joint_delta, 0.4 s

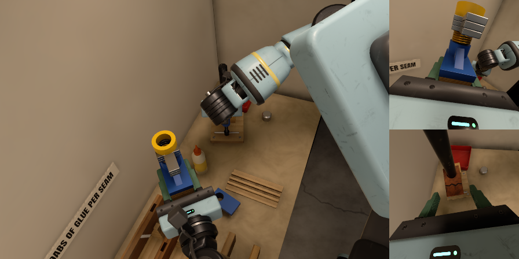R joints 125 13 -117 82 74 -92 -53, 606 -175 199, 33 -55 -77, -85 -52 1, 72. L joints 83 63 -63 138 5 -38 74, 510 144 376, 83 -56 0, -56 -83 1, 46. Torso joints 444. Base. Camera 238 327 903, 45 -43 -78, -80 -58 -13

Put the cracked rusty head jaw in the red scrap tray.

R466510484472468532494500 L500500501501500499500488 B500500500
